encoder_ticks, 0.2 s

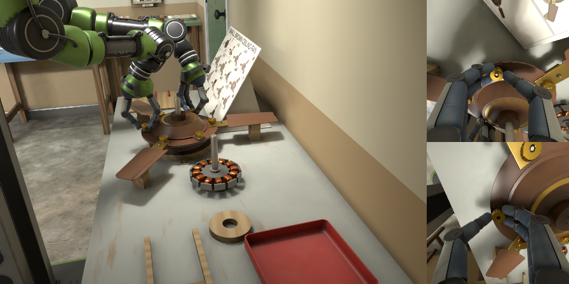R joints -39 4 78 26 -108 46, 330 34 87, 5 0 -100, 99 -9 5, 17, tips 0 -18 144, 12 16 146, -12 16 146. L joints -10 1 80 30 -58 125, 489 108 86, -4 4 -100, 58 -81 -6, 15, tips 0 17 143, 12 -14 145, -12 -17 146. Torso joints 833. Base. Camera 312 -995 526, 19 87 -45, 97 -23 -4
1603,2090,2932,2346,825,2577,17,0,-18,144,12,16,146,-12,16,146,1935,2063,2962,2389,1393,3465,15,0,17,143,12,-14,145,-12,-17,146,833,0,0,2048

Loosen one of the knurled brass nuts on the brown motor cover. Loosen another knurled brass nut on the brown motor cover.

1629,2040,2999,2449,980,2873,16,0,-18,144,12,15,146,-12,16,146,1957,2110,2917,2469,1177,3127,12,0,16,143,12,-12,144,-12,-15,145,833,0,0,2048
